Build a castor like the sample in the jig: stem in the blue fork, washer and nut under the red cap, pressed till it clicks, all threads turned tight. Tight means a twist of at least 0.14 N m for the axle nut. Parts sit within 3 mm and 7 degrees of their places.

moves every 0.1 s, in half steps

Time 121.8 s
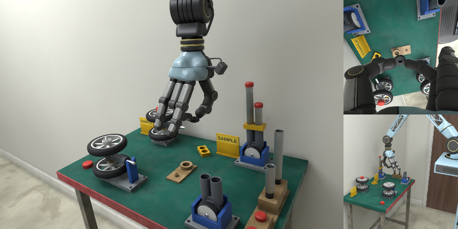C520 R509560403494600495422492438017t500478658i530601674m500518661r470596676e480399345

R389492520498452502500e480484503
R391496518500452502500e488490502
R389498520500452502500e482492509
R389500518500454500500e475494517
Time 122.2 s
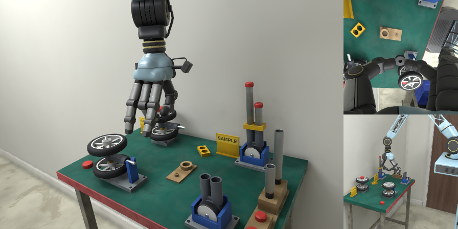C520 R483559407497600492452491413017t500478658i530601674m500518661r470596676e475396347

R387504520500456502500e483500519
R387508518500458502500e483504525
R391510518500462502500e471504533
R391514518500466502500e461506541
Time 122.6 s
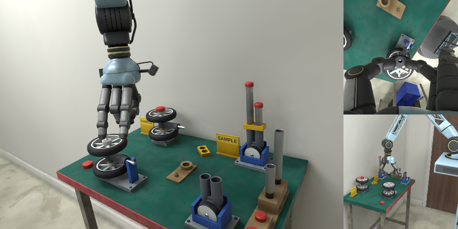C520 R460560412499600491480491402017t500478658i530601674m500518661r470596676e470396352

R397520516500470500500e460510547
R409526515500474500500
R436528512500482500500
R462528507500490500500
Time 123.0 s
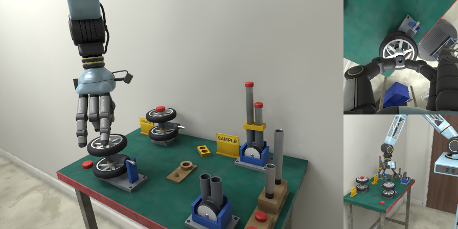C520 R444565415500600491495491401017t500478658i530601674m500518661r470596676e462398362

R484518501
R496506500500498502500
hold
hold
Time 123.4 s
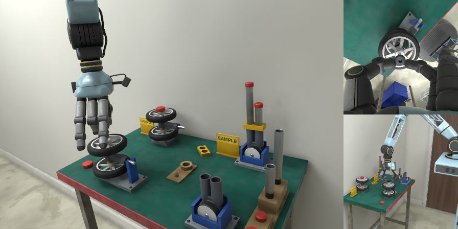C520 R442567415500600491498491400017t500478658i530601674m500518661r470596676e462400364

hold
R502504498
R502508498
R502510498
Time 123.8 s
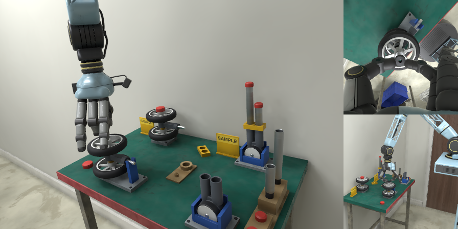C520 R442568415500600491498491400017t500478658i530601674m500518661r470596676e462400365

R500508500
R500508500
R500510500
R500510500
